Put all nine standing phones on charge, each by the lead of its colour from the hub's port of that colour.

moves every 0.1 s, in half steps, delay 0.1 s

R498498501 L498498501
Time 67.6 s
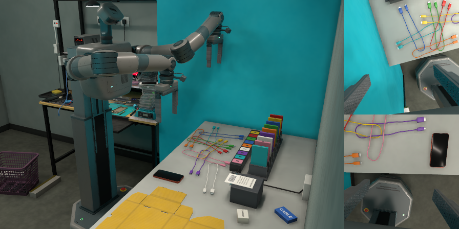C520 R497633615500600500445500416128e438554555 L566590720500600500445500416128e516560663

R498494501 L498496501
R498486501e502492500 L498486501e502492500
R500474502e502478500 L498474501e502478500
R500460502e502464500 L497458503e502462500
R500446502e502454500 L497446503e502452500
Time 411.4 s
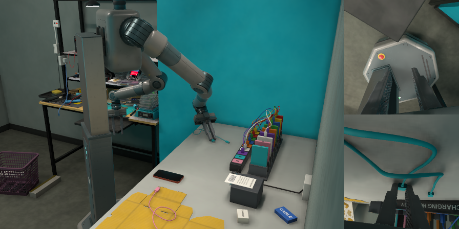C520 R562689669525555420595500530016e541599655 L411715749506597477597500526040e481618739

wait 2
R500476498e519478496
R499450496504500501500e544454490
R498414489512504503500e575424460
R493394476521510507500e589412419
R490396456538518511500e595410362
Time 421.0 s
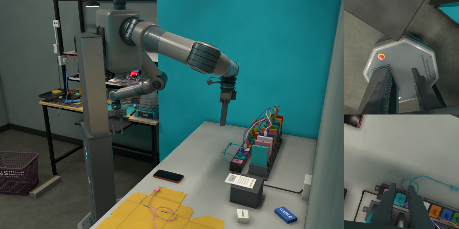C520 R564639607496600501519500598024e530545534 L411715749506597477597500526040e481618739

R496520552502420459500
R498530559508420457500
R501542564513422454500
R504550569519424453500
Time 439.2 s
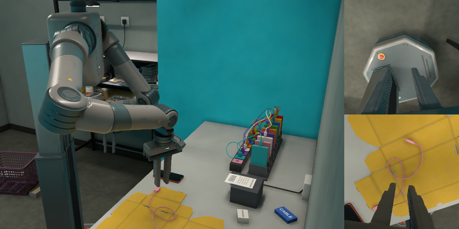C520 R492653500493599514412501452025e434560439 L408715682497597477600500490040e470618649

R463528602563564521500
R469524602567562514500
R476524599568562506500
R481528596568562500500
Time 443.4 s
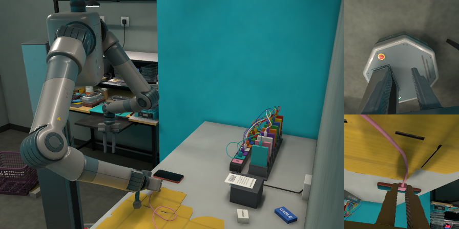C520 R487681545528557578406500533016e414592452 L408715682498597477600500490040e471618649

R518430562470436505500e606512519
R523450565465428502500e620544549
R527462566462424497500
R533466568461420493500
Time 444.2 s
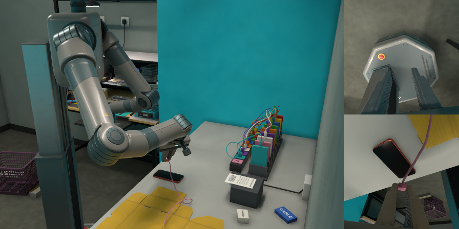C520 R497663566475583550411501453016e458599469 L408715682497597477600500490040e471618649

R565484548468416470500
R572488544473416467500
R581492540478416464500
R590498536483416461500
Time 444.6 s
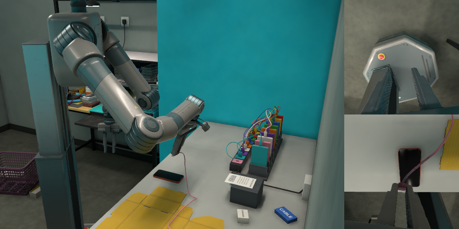C520 R508661574472594519445501417016e482598489 L408715682497597477600500490040e470618649

R595502533487416458500
R600504528494418455500e554462550
R604506523499418454500e532474530
R607508517505418454500
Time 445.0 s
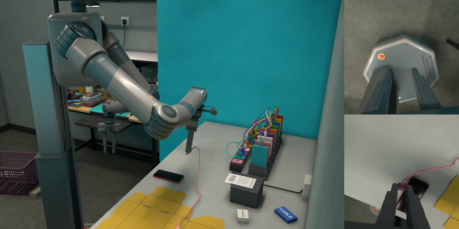C520 R524661580490600501491501400016e494592502 L408715683497597477600500490040e470618649

R609512510509418455500
R611516500515418454500
R613518490521418456500
R611522481526422459500
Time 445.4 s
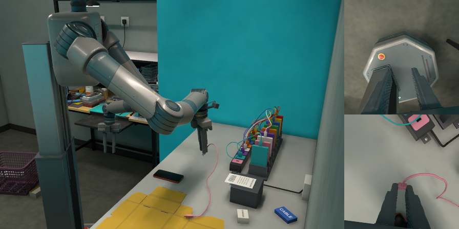C520 R542663583515599507539500408016e496589502 L408715683497597477600500490040e470618649

R607524474531424464500
R599524472532432469500
R591520479529444474500
R586518486527454480500
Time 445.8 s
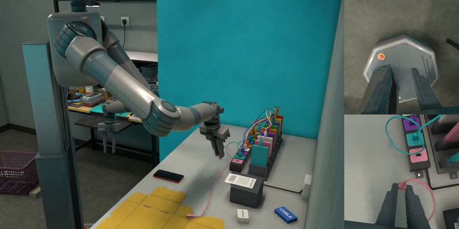C520 R560668580525591532576501435016e493587493 L408715682498597477600500490040e470618649

R582516511520466484500
R579514548513478489500e535510576
R567510574e543510597
R550506576e539506594
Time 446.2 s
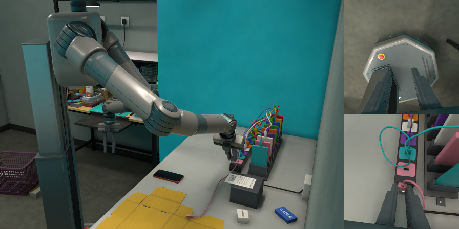C520 R575671580524584549589501454016e495588498 L408715682497597477600500490040e470618649

R530502556
R513498532
hold
hold
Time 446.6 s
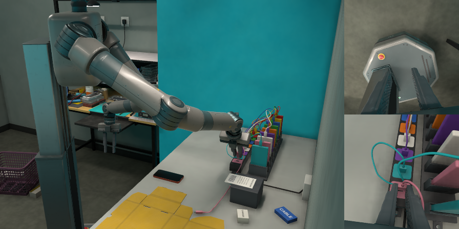C520 R582672591525583550590500456016e500588510 L408715683497597477600500490040e470618649

hold
hold
hold
hold
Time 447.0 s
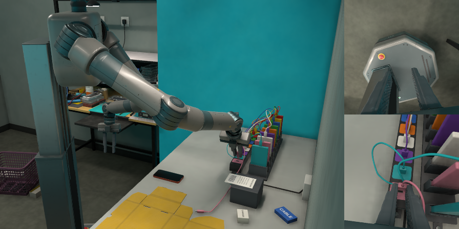C520 R582672591525583550590500455016e500588510 L408715682497597477600500490040e470618649

R498498500
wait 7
R496498499
hold
hold
hold
R498500500
R496506499
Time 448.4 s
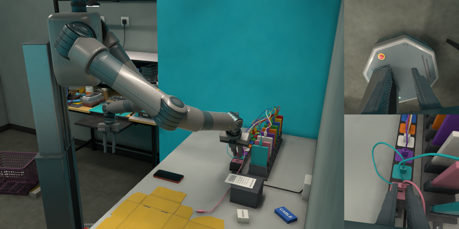C520 R582673591525583550590500455016e500588510 L408715682497597477600500490040e470618649

R494512501
R494516501
R496518501
R498518500
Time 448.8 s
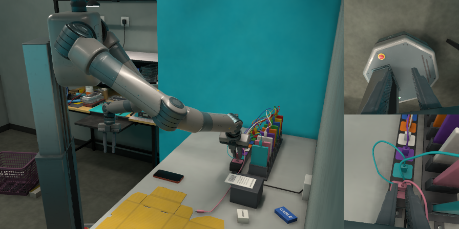C520 R581675591525583550590500455016e499589511 L408715682497597477600500490040e470618649

R498522500
R496526499
R496530499
R496528499
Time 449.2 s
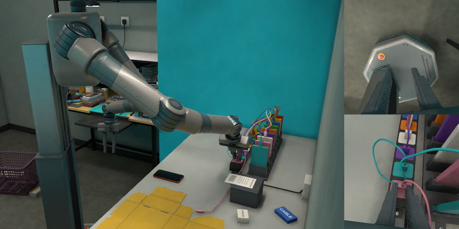C520 R581676591525582551590500456016e499591512 L408715682498597477600500490040e470618649

R495520497
hold
hold
hold
R494506499
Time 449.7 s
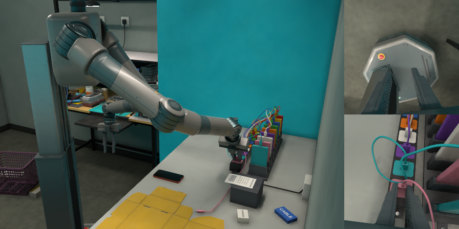C520 R581678591526582551590499456016e498592512 L408715683498597477600500490040e470618649

R494498499
R494496499
hold
hold
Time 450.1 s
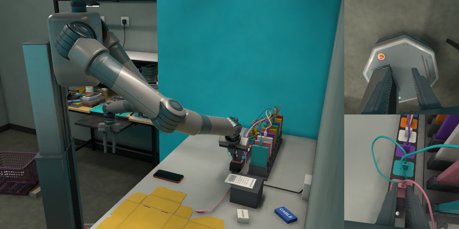C520 R581678591525583550589500455016e498592512 L408715683497597477600500490040e470618649

hold
R494496499500500500510
R494496499500500500508
hold
hold
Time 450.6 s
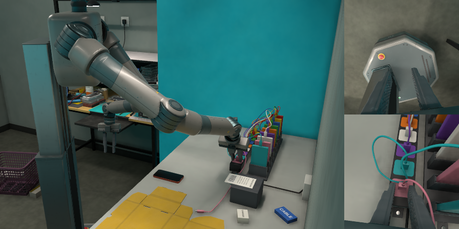C520 R581678591525583550589500455024e498592511 L408715683498597477600500490040e470618649

R495486495
R490468483
R480442464500502500500
R466418445498504501500
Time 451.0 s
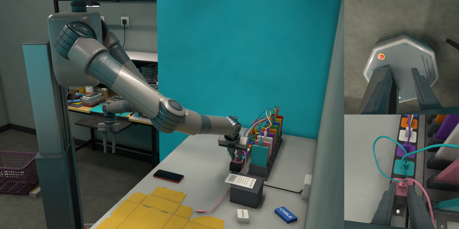C520 R581676590525583550589500455024e498591509 L408715683497597477600500490040e470618649

R443408429495510505500
R418416414487522509500
R393436406480536514500
R376460400475548519500
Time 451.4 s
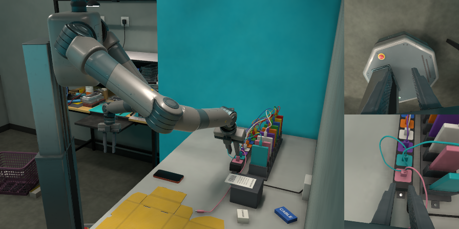C520 R573663579527585546587500450024e494583492 L408715682497597477600500490040e470618649

R374480390474556525500e457470422
R382492375472560530500
R396500360471562536500
R409506349472562541500
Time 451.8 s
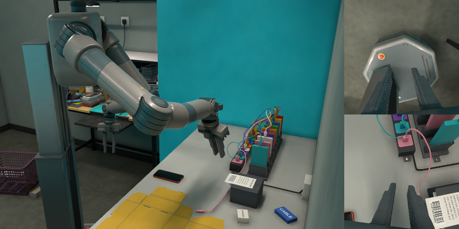C520 R553657561526593525568500427024e486578476 L408715682498597477600500490040e470618649

R421510341475562543500
R431510340479562546500
R442514338482564551500e483474469
R454520339485566554500
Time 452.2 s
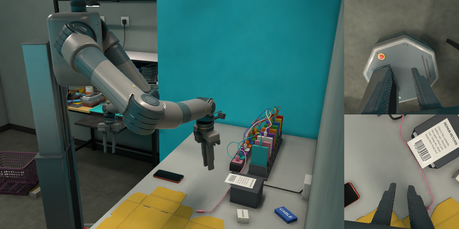C520 R539659534509600504537501407024e480574468 L408715682497597477600500490040e470618649

R468536359490562549500
R481560391497552540500
R490574430498536526500
R496574464
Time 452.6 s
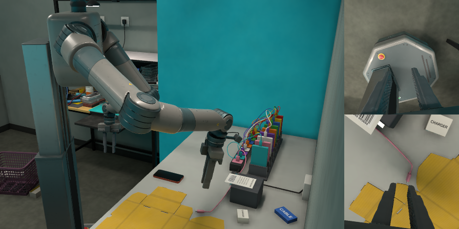C520 R534665510480598500502501400024e479572466 L408715682497597477600500490040e470618649

R497554487
R496530499
R498510500
hold
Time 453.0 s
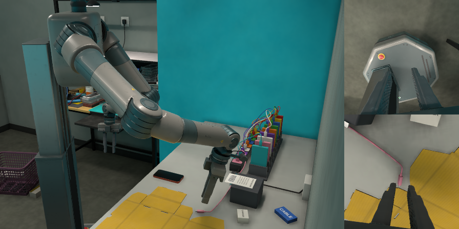C520 R533675505474597502494500400024e480577469 L408715682497597477600500490040e470618649

R500500500500500500500
R500498502
hold
R497500503500500500497
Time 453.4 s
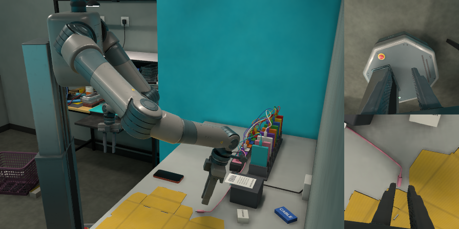C520 R533676505474597502493500400024e480578470 L408715682497597477600500490040e470618649

R492514506
R487534509500502500500
R483554510
R483564510
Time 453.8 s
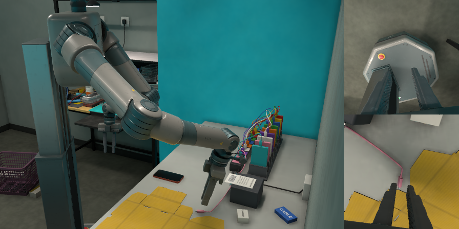C520 R533678505474597502493500400021e480579470 L408715682497597477600500490040e470618649

R488558507500502500500
R492546506e507520522
R497526503
R498512501
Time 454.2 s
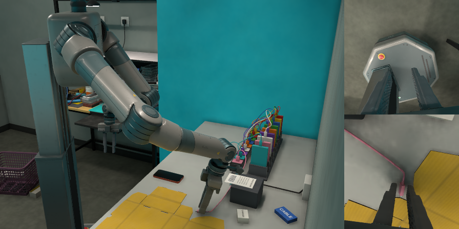C520 R531689507474596503492500400021e480584474 L408715682497597477600500490040e470618649

R498502501499500498500
hold
hold
hold
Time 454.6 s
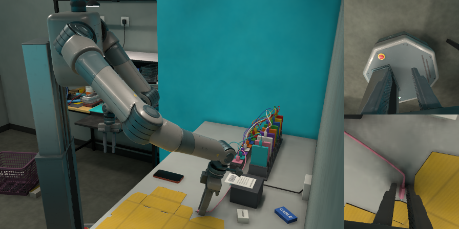C520 R531690507474597502492500400021e480584474 L408715682498597477600500490040e470618649

R498500501500500500479
hold
hold
hold
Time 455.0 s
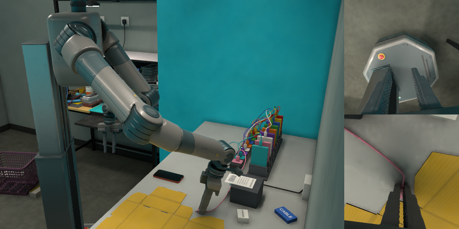C520 R531690507475597502492500400007e480584474 L408715682497597477600500490040e470618649

hold
hold
R500480510500506500500
R502462525499516498500
R509460558498538491500
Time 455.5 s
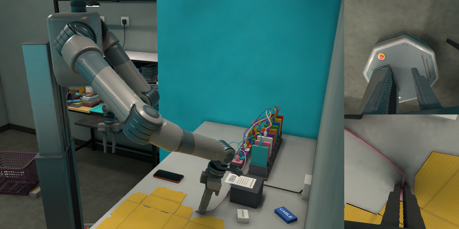C520 R531690507475597502491500400007e480584474 L408715682497597477600500490040e470618649

R511474591497562487500
R510492620495580486500
R508500631495588488500
R499502633498594493500e505534532
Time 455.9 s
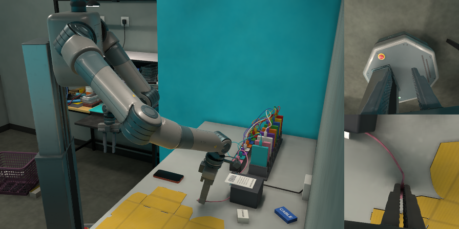C520 R533685520482598507462499408007e479584474 L408715682498597477600500490040e470618649

R492500630499596496500
R488496627502596499500
R493492626506596501500
R503488624510596502500
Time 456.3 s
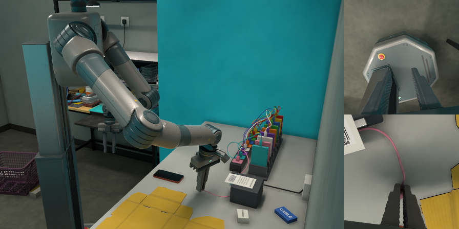C520 R532686542490599513419500441007e479591479 L408715682497597477600500490040e470618649

R512488622512596503500
R519492618514592501500
R522502606512584501500e497546555
R516522578508560500500e497538547
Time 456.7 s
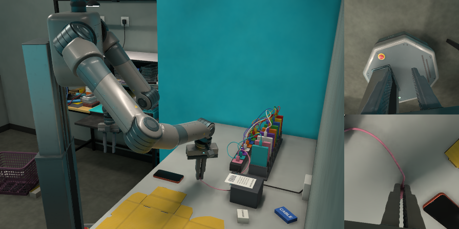C520 R534684562499598522400500493007e479599487 L408715682497597477600500490040e470618649

R510536546504534499500
R502534517502516499500
hold
hold
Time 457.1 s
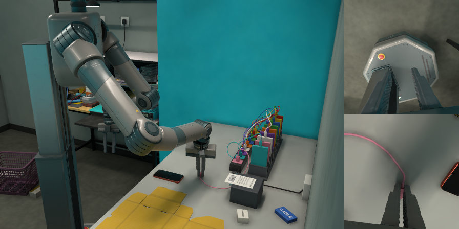C520 R536689572505597525402500519007e478604493 L408715683497597477600500490040e470618649

hold
R498498501
hold
hold
R498498500500500500514
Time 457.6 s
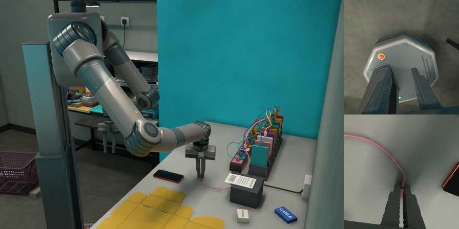C520 R536690572506597525402500521007e477605493 L408715682497597477600500490040e470618649

hold
R498498500
hold
R498498501502500500500
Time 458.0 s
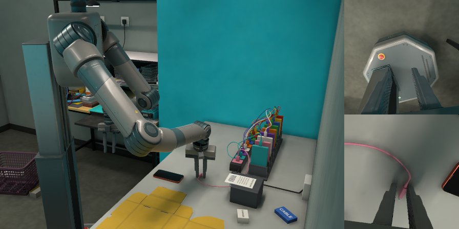C520 R536690572506597525402500521021e477605493 L408715682497597477600500490040e470618649

R500496502513498497500
R500494502528498494500
R498492500541500491500
R498490500548500489500
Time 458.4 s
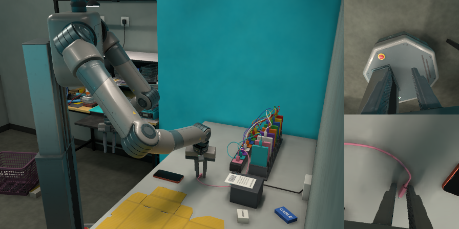C520 R536690572507594534402500520021e475605491 L408715683497597477600500490040e470618649

R500490502552500488500
R501492504554500488500
R501494504554502488500
R501496502552502488500
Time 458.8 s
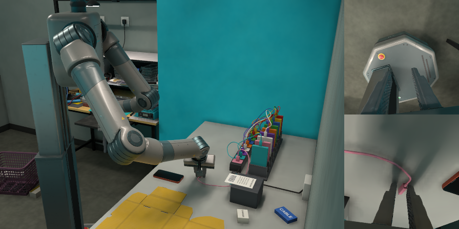C520 R536689573512579561402500519021e465607484 L408715682498597477600500490040e470618649

R501498502548502489500
R501500502542502489500
hold
R500500502514500495500
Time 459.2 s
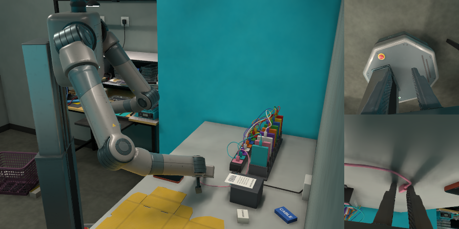C520 R537689573516559579402500520021e457614485 L408715682498597477600500490040e470618649

hold
hold
R497500503
hold
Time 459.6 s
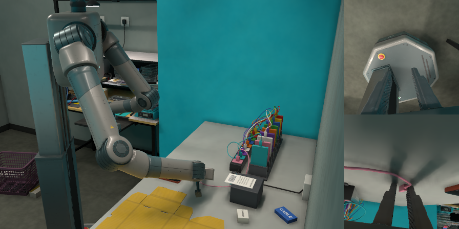C520 R537689573517555582402500520021e455616486 L408715682497597477600500490040e470618649

R497500503498500500479
hold
hold
hold
hold
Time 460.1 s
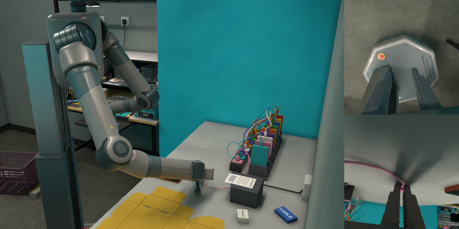C520 R537689573517555581402500520007e454616486 L408715682498597477600500490040e470618649

hold
R497476503
R499448504498498501500
R502408511489490502500
R503384521479480503500
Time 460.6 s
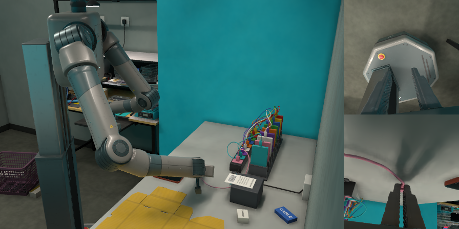C520 R537684573517556581402500520007e454614484 L408715682497597477600500490040e470618649

R506376536460464505500
R510380546443452505500
R517390549432446500500
R524400547427444495500
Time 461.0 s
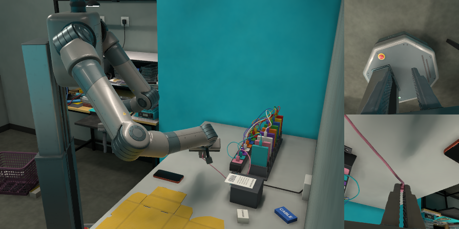C520 R538664579500574568400501499007e469602480 L408715682497597477600500490040e470618649

R528406546427442487500
R535410543428440481500
R546414540430440475500
R559418539431442469500
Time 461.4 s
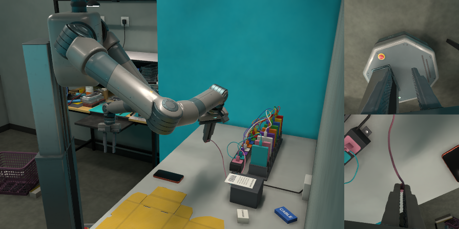C520 R543649587490595530406501465007e495586497 L408715682497597477600500490040e470618649

R571426538435442464500
R584436535440442459500
R602448531445442454500
R617458526449442449500e538432606
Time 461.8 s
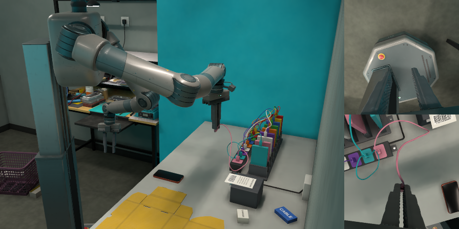C520 R556637593507599493424500435007e512571520 L408715683497597477600500490040e470618649

R640466517455444446500e525452586
R657474507463448448500e514470563
R662488483474460461500e506486543
R658504460486474474500e504492528
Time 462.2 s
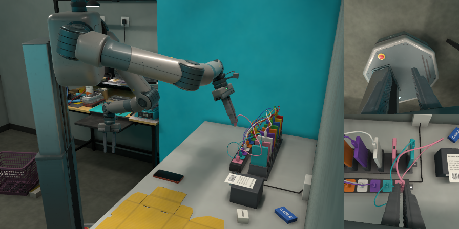C520 R580632596540588475448500415007e517561536 L408715683497597477600500490040e470618649

R643526446494486484500
R618544444
R580558457
R546558472
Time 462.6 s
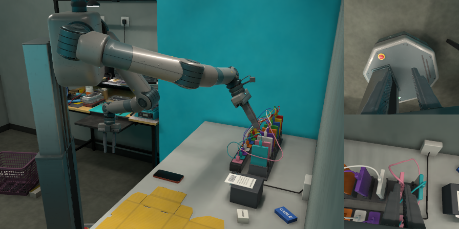C520 R603637589549583474455499411007e517561541 L408715683497597477600500490040e470618649

R517542488
R503524495
hold
hold
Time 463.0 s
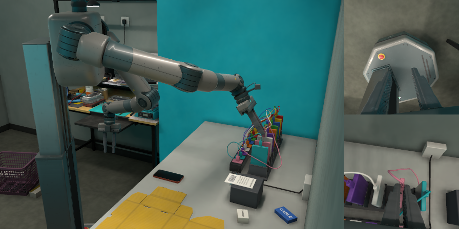C520 R608643586550583475455500410007e516565544 L408715683498597477600500490040e470618649

hold
R497500497
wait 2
R496498499
hold
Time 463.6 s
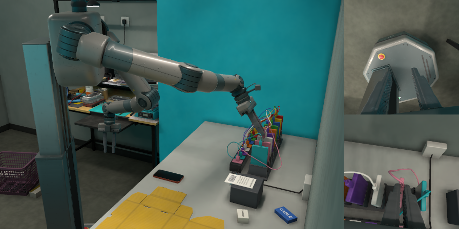C520 R608644586550583475455500410007e516566544 L408715683497597477600500490040e470618649

hold
R494504501
R489508504
R489510504
R494508501
R499506498
